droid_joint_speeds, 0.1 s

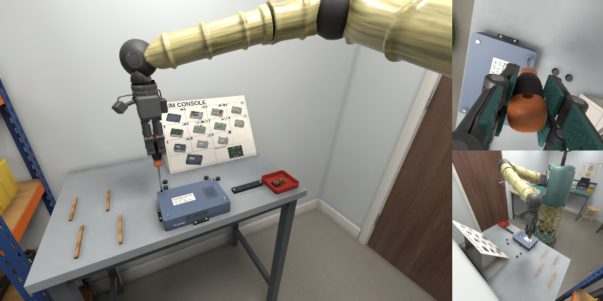R joints 110 35 62 87 108 77 -19, 838 -186 217, -2 -2 -100, 91 -42 -1, 30. Torso joints 666. Base. Camera 329 110 472, 57 -70 -44, -77 -63 1

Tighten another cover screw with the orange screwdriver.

[0.13, -0.02, -0.19, 0.06, 0.09, -0.16, 1.94, 0.81, 0.000, 0.000, 0.000, 0.00]
